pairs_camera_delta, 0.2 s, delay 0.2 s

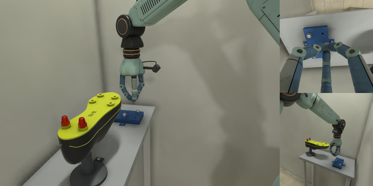R -26 14 695, 2 94 35, -76 24 -61, 7, tips 0 -11 147, 10 6 147, -10 6 147. Base. Camera 368, -3 -94 -34

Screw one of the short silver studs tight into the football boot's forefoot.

position x=-23 y=-49 z=-86 rotation rx=-1.2 ry=-41.0 rz=-15.8 grip=-7 thumb thumb_x=+0 thumb_y=+8 thumb_z=-4 index index_x=-11 index_y=-7 index_z=-6 middle middle_x=+9 middle_y=-5 middle_z=-5 | base forward=+0 left=+0 turn_left=+0.0
